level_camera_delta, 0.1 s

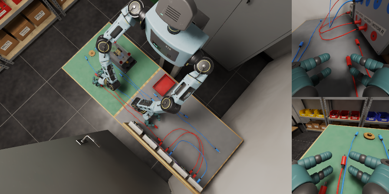R -394 1313 366, -76 47 45, 51 0 86, 32, tips 19 -24 109, 19 24 109, -19 24 109, -19 -24 109. L 79 1315 -1, 64 47 -61, -73 11 -68, 41, tips 19 28 113, 19 -29 114, -19 -29 113, -19 29 114. Base. Camera 2213, 0 99 15, 100 0 0

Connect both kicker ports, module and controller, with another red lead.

R500500500t500500500i500500500m500500500r500499499 L489498483493513508491t500494497i500509496m500509496r500491496 B500500500
